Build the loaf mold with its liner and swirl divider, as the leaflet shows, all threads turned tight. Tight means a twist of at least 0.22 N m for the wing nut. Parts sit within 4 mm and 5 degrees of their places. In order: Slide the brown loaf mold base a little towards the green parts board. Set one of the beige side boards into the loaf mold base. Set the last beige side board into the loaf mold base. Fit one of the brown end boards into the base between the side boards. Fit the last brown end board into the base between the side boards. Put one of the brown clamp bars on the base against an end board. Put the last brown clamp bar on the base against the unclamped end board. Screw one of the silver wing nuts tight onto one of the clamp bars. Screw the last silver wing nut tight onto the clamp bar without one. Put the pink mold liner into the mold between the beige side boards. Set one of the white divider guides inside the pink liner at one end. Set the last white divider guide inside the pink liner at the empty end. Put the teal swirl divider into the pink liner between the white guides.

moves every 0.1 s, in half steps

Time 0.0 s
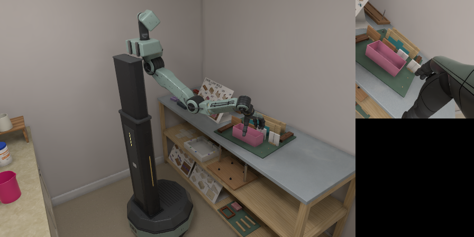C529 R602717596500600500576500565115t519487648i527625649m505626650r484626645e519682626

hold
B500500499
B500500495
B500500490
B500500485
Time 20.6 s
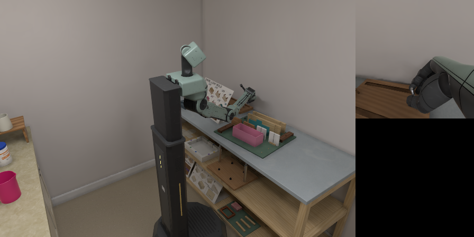C529 R636748781465573559586500551011t520540649i527569650m505571650r484568646e575724666

Rt500504500i500494500m500496500r500495500
Rt499504500i500495499m500496500r500496500
Rt499504500i500499499m500496500r500497500
Rt499500500m500495500
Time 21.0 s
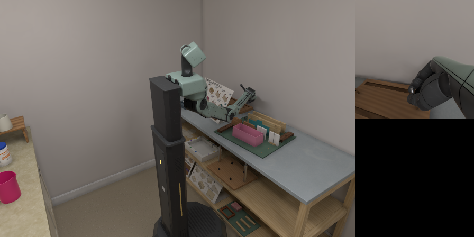C529 R636748781465573559586500551003t519543649i527565650m505566650r484563646e575724666

Rt500499500m500495500
Rt501509497i500494498m500500499r500497500
Rt502516495i500490497m500499498
Rm500499498
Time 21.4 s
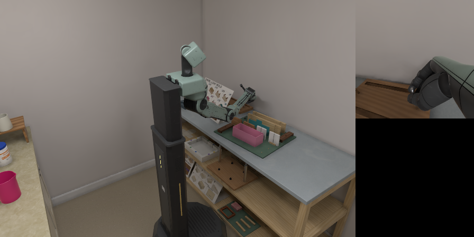C529 R636748781465573559586500551000t520545648i528564650m505564649r484560646e575724666

Rt501515495i499491496m500497498
R502496500
R502488500496500498500t502515495i499490496
R502482500494500497500t502517494i499489496m501496498
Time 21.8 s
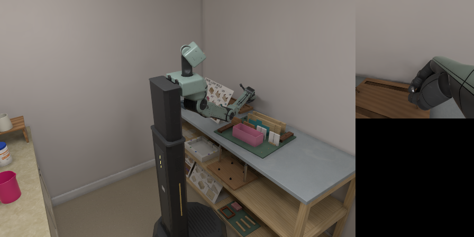C529 R636748781466575557586500551000t519546648i528563650m505565649r484560646e575724667

R502478502496500498500t503519493i499488496m501495498
R498476502496500498500t504520493i499487495
R498474500497500496500
R500474498m500494497
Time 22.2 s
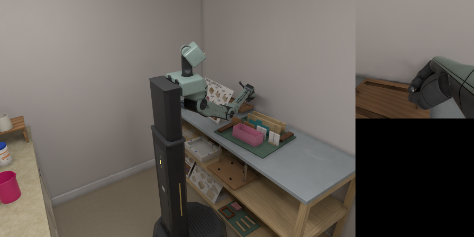C529 R636744782468577554586500551000t519547648i528563650m506565649r484560646e575722669

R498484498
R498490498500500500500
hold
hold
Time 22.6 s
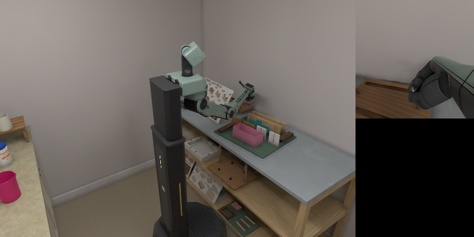C529 R636743782468578554586500551000t518547648i528563650m505565649r484560646e575721669

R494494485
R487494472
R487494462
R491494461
